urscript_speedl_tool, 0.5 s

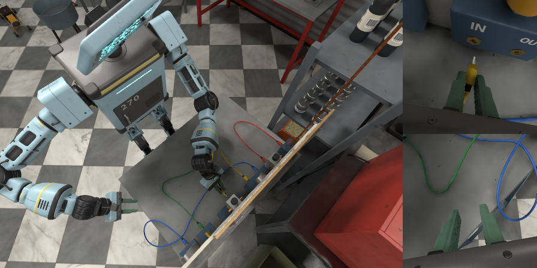R -327 972 120, 65 76 11, 16 1 -99, 29. L 64 1038 201, 43 80 -41, -70 1 -72, 14. Base. Camera 1096, -3 90 44, 100 3 0

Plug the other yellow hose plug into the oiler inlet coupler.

speedl(in_tool([0.000, 0.000, 0.000, 0.00, 0.00, 0.00]), a=5) # right
rq_move(187) # right
speedl(in_tool([0.001, 0.001, 0.002, 0.01, 0.00, -0.02]), a=5) # left
rq_move(255) # left
set_base([0.000, 0.000, 0.000])
